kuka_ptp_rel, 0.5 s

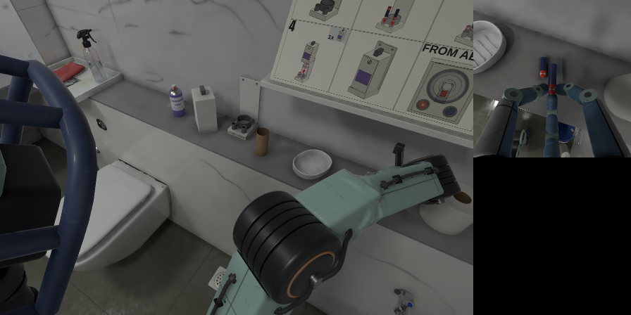R joints 48 11 87 42 52 54, 514 -348 71, 57 -4 -82, -41 -88 -24, 8, tips 0 -14 146, 11 7 146, -7 4 143. Torso joints 21. Base. Camera -9 -57 642, 69 16 -71, 23 -97 0

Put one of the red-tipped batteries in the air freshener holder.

PTP_REL {A1 -12.47, A2 -5.71, A3 3.87, A4 -18.77, A5 -9.12, A6 1.42}
GRIP(0.0)
